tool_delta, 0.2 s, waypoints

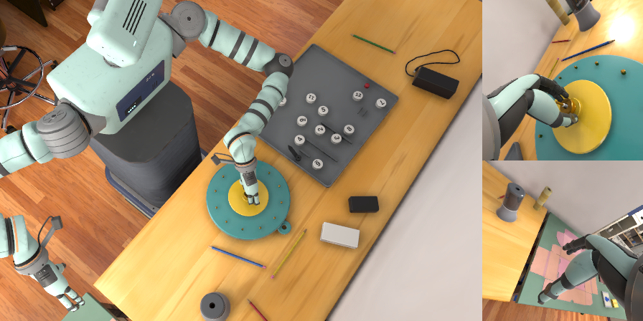R -387 936 83, 1 100 0, 54 0 -84, 81, tips 13 -10 103, 18 89 104, 3 90 105. L 31 1139 369, -1 100 0, -42 0 91, 33, tips 13 -17 105, 20 -62 106, 5 -62 105. Base. Camera 1198, 1 92 39, 100 -1 0

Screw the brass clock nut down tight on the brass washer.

R500500500 L500499501501499447491t500494500i500506500m500505500 B500500500
